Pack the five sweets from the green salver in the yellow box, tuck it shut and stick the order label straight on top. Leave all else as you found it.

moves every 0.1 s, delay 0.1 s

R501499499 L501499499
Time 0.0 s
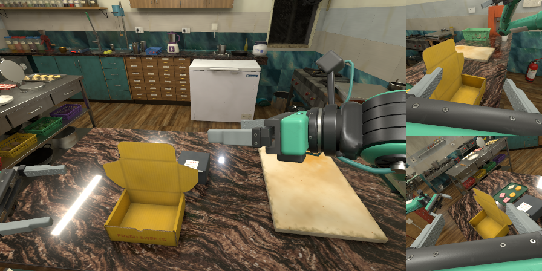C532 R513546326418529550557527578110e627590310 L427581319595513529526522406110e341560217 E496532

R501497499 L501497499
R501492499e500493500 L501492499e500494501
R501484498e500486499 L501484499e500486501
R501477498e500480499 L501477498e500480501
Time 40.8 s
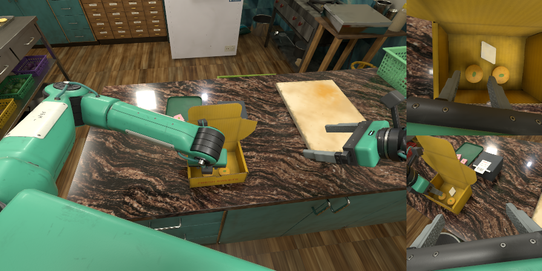C551 R575602328446564555572500570110e656593226 L502644334500596529600500498048e412582342 E517551

L455478510501496500500e454481486
L445486512501496500500e443484477
L440489513502496501500e441483471
L439490513502496501500e441481465
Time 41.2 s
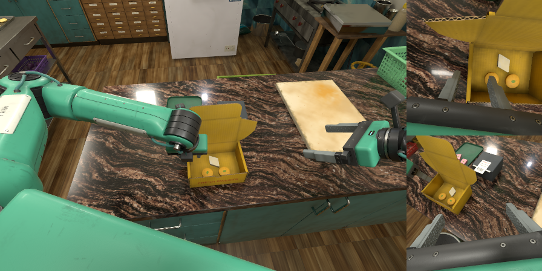C551 R575602328446564555572500570110e657593225 L483635338499595531600500504048e389574333 E517551

L443490515501496501500
L453493523501495501500
L466496533502495501500
L482499546502495501500
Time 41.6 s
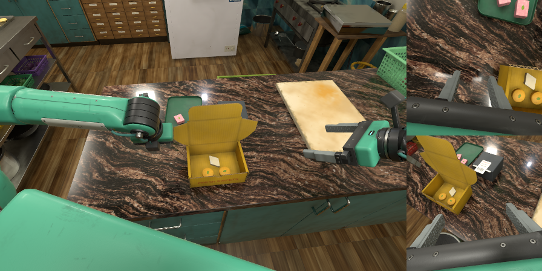C551 R575602328447564555572500570110e657593226 L461632347496594533599501511048e372568319 E517551

L494501555502494500500
L502504558502493500500e518501517
L507506557503493501500e524503522
L515510552504490501500e533507527
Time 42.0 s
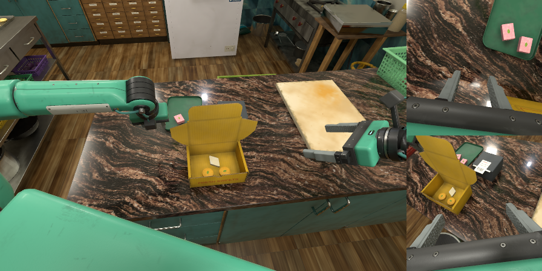C551 R575602328447564555572500570110e657593226 L458633371492594534598501520048e377568324 E517551

L524515546505487501500e541512530
L531520540506485501500e549516531
L533522533506485501500e551516528
L527517524505488501500e542514520
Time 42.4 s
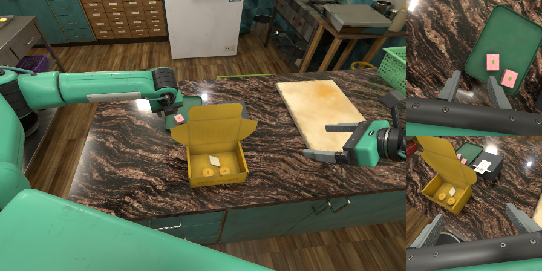C551 R575602328447564555572500570110e657593226 L468641391483591538592501539048e395574336 E517551

L518510514504493501500
L509504505502496500500
hold
L500499499
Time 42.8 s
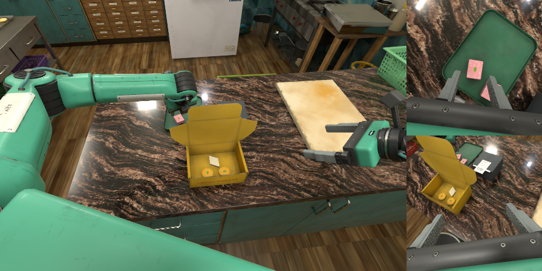C551 R575602328447564555572500570110e657593225 L474645397478589539588500548048e402576339 E517551

hold
L500500500
L499504501
L497510503
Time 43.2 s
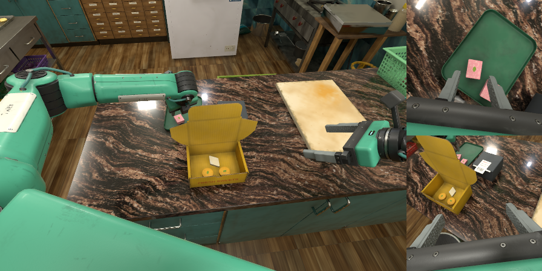C551 R575602328447564555572500570110e657593225 L474645397478589539588500548048e403577340 E517551

L495518507
L494524509
L495525507
L497521504
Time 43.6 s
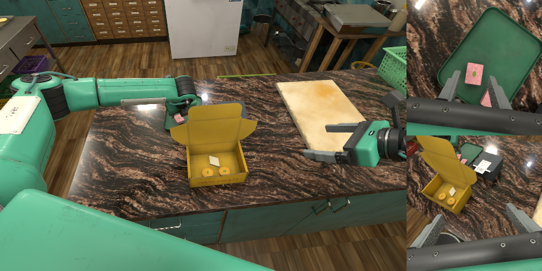C551 R575602328447564555572500570110e657593225 L472654400478589539588500548048e404581339 E517551

L499515501
L499509499
L499503499
hold
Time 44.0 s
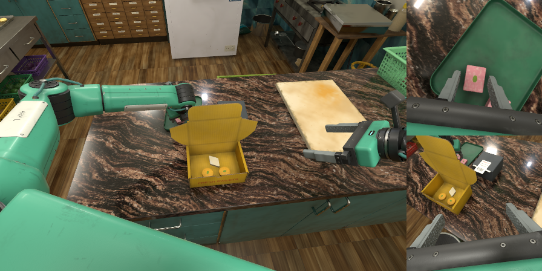C551 R575602328447564555572500570110e657593225 L472660401478589539588500548048e405583339 E517551

hold
L500499499500500500483
hold
L499499499
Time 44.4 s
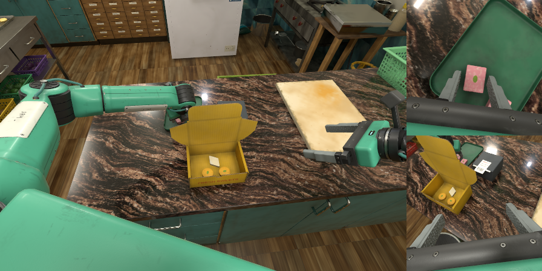C551 R575602328447564555572500570110e657593225 L472660401478589539588500548034e405583339 E517551

hold
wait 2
L500494499
L499487499
L495477496
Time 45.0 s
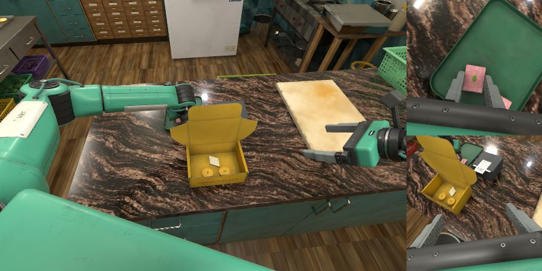C551 R575602328447564555572500570110e657593225 L472658401478589539588500548034e404582339 E517551

L490470491501501500500
L481464483e475480493
L472463475500502500500
L467463469500503500500
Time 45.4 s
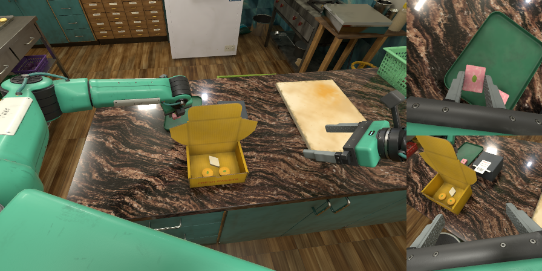C551 R575602328446564555572500570110e657593225 L466645396479589541588500547034e393574335 E517551

L468466464499503500500
L478472457499504500500
L490480450500505501500
L500487443500506501500e483495487
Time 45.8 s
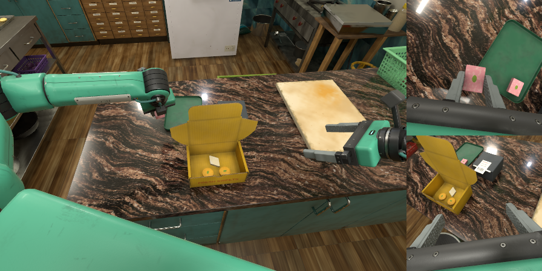C551 R575602328447564555572500570110e657593226 L456632379482589542591499541034e379569325 E517551

L506492439500507500500e489495491
L509494438499508500500
L512495440499508500500
L520497450499506500500
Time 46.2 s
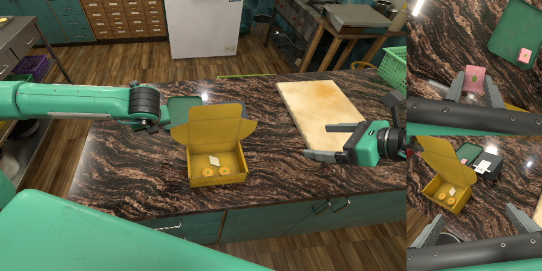C551 R575602328447564555572500570110e657593226 L459629354486589543595500531034e375569322 E517551

L532501463499505500500
L547505478499505500500e549515534
L557509488500505500500e561516537
L562510493500504500500e567514535
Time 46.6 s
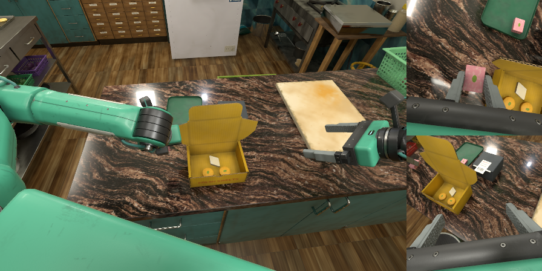C551 R576602328447564555572500570110e657593226 L475630341490589544597500523034e394575335 E517551

L562510494499504500500
L562509494500504500500
L561509494500504500500
L559508495500504499500
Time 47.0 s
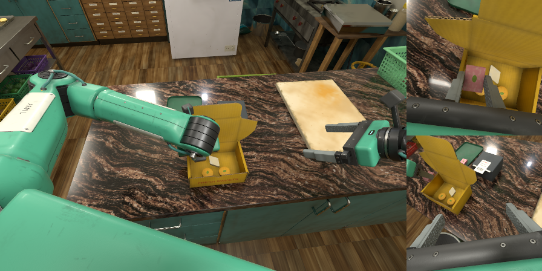C551 R575602328447564555572500570110e657593226 L501634339491589545598501517034e422581345 E517551

L553508496500504499500e553507505
L540506497
L525503498500502499500
L511501498
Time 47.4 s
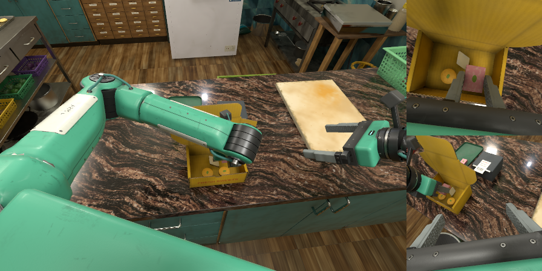C551 R575602328446564555572500570110e656593226 L522638338493589545599501513034e440584347 E517551

hold
hold
hold
hold
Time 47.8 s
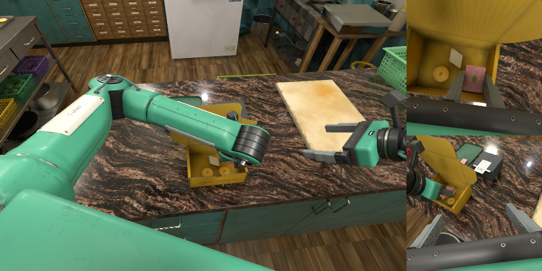C551 R575602328447564555572500570110e656593226 L524638338494589545599500512034e441584347 E517551

hold
L498505503
L498511507
L497519513
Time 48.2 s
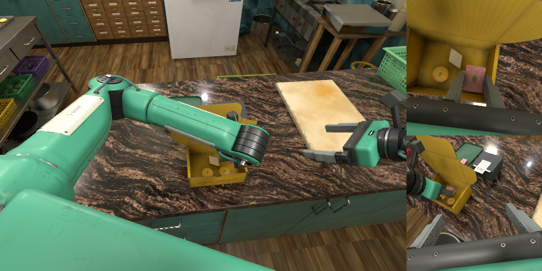C551 R575602328446564555572500570110e656593226 L524640339494589545599500512034e440585347 E517551

L497526518
L497530519
L497529516
L497525510501501500500
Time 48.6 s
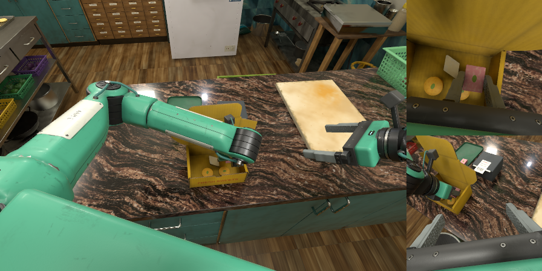C551 R575602328446564555572500570110e656593226 L523651347494589544599500512034e437590345 E517551

L498520504
L499512502e501503499
L499507500500500500508
L499503499
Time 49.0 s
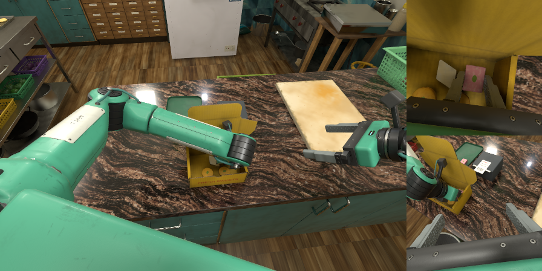C551 R575602328446564555572500570110e656593226 L523659349494589545599500512034e438592344 E517551

hold
hold
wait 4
L498499500
hold
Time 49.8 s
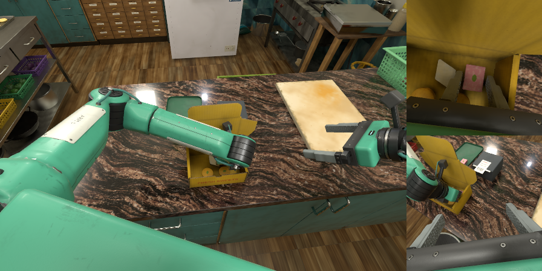C551 R575602328446564555572500570110e656593226 L522660349494589545599500512042e437592344 E517551

hold
hold
L499494499
L499488498
L499478493
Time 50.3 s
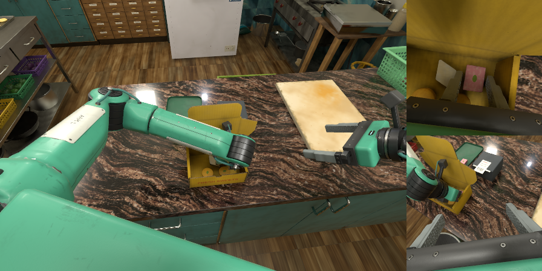C551 R575602328446564555572500570110e656593226 L523658349494589545599500512042e437591344 E517551

L499469487
L499462481
L495459478e503484505
L482459484e489480505
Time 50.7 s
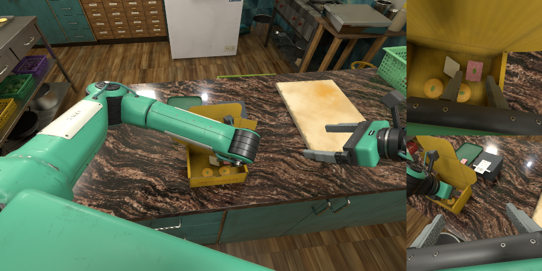C551 R575602328446564555572500570110e656593226 L522645343495589545599500512042e438586346 E517551

L468463493500499500500e471479504
L455466502
L448468507
L445468509
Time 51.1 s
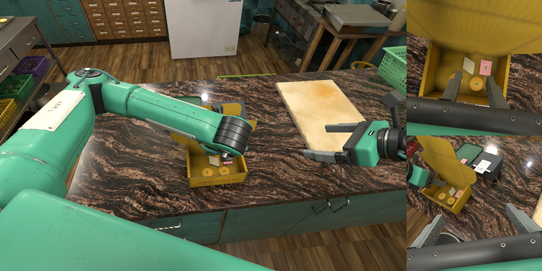C551 R575602328446564555572500570110e656593226 L508629341495589545599500512042e421577346 E517551

L445468509500499500500
L446469509e439474481
L448470511500499501500
L455475518
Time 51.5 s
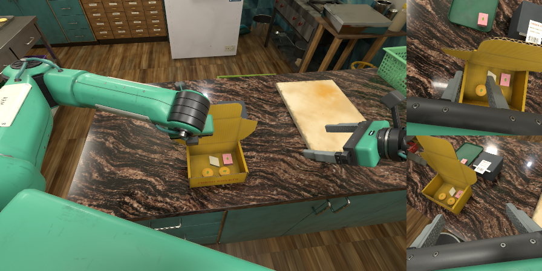C551 R575602328446564555572500570110e657593226 L486616344495589545599499513042e395566338 E517551

L464481528
L478490543
L490498553
L497503557e501499501
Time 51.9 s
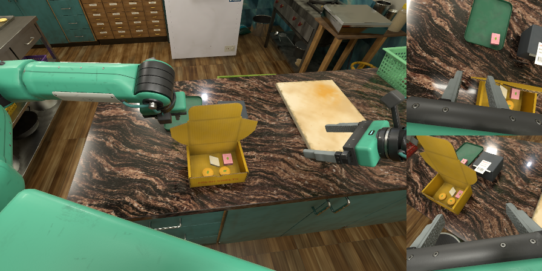C551 R575602328447564555572500570110e657593226 L473609359494589545599500513042e384563331 E517551

L500508555e507500505
L507519545
L514531534
L522542524501499500500
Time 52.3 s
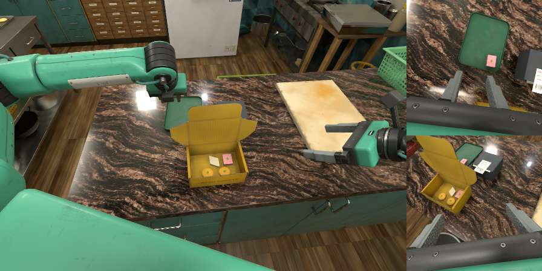C551 R575602328447564555572500570110e657593226 L474616381494590544599500514042e389566334 E517551

L526550518
L527551514e532524513
L525548512e530521511
L520536508
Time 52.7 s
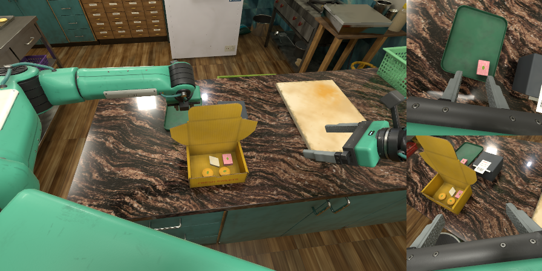C551 R575602328447564555572500570110e657593225 L484636389493589544599501515042e401575339 E517551

L513523504
L506511501
hold
hold
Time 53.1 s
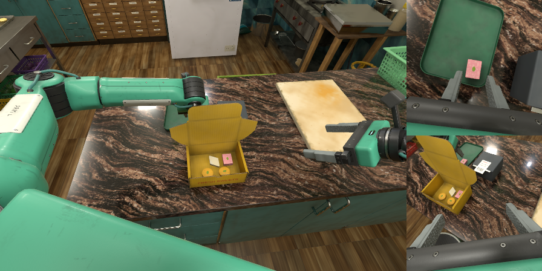C551 R575602328447564555572500570110e657593225 L489645392493589545599500514042e405578340 E517551

hold
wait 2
L499504501
L499510504
L498518508
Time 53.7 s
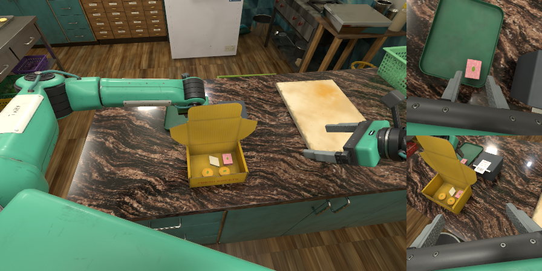C551 R575602328447564555572500570110e657593226 L489646392493589545599500514042e406580340 E517551

L497524511
L498525509
L499522504
L499514501
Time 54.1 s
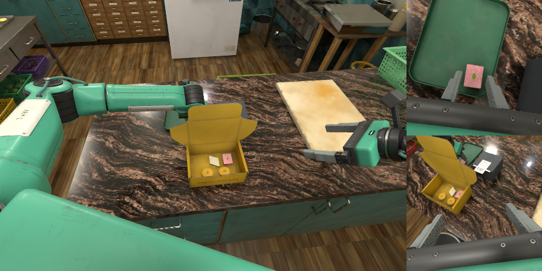C551 R575602328447564555572500570110e657593225 L488656396493589545599500514042e408584340 E517551

L499508500
L499503499
hold
hold
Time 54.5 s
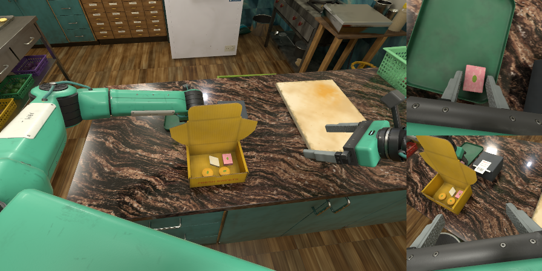C551 R575602328447564555572500570110e657593225 L488660397493589545599500514042e408586340 E517551

L500499499500499500489
hold
hold
hold
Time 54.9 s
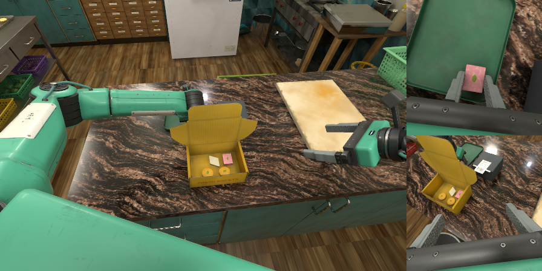C551 R575602328447564555572500570110e657593225 L488660397493589545599500515034e409586340 E517551

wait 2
L499494500
L499487500
L495477499e493487501
L488469498e488483500
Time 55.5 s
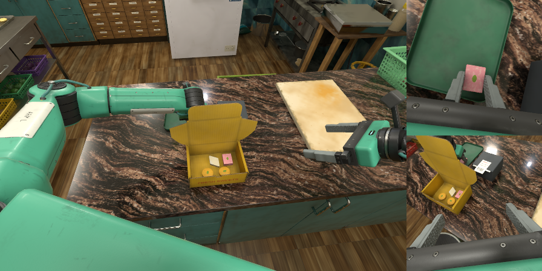C551 R575602328446564555572500570110e657593225 L487655397493589545599500515034e407583340 E517551

L477463498e476480495
L467460497e469478491
L460458496
L460458493500501500500
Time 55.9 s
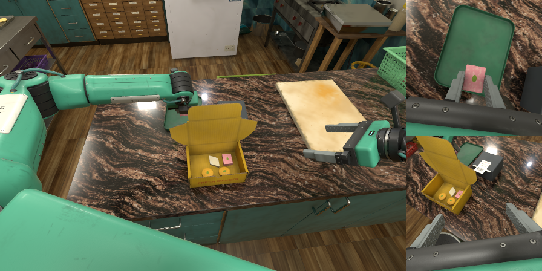C551 R575602328446564555572500570110e657593225 L475638396493589545599500515034e394574336 E517551

L468461483
L479465472
L491469459
L499471450500501500500
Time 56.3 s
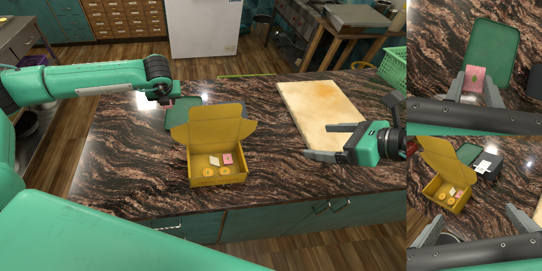C551 R575602328447564555572500570110e657593225 L465623384494589545599500514034e382567328 E517551

L503473445e491488494
L504473445
L504473445499500500500
L505476445499501500500
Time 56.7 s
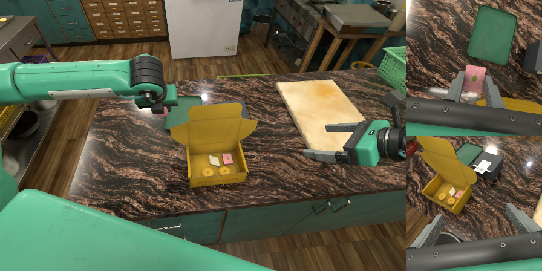C551 R575602328446564555572500570110e657593226 L467611361495589545599500513034e378563326 E517551

L510486451
L518498459
L527517470e533508524
L535533479e542517527
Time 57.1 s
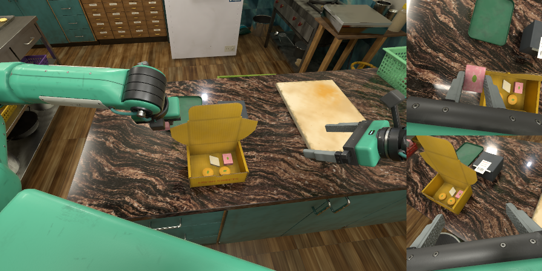C551 R575601328447564555572500570110e657593226 L474610344495589545599500512034e386563332 E517551

L539541484
L539543484
L537542485
L534538486
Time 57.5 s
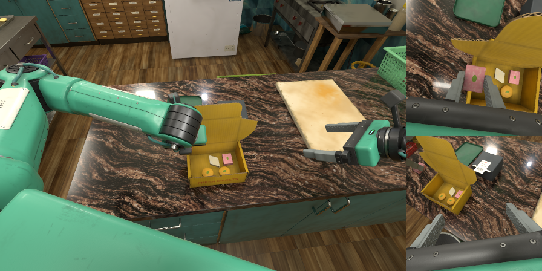C551 R575602328447564555572500570110e657593226 L491629338494589545599500512034e406576341 E517551

L526529489
L516518493
L507508497
L501502498
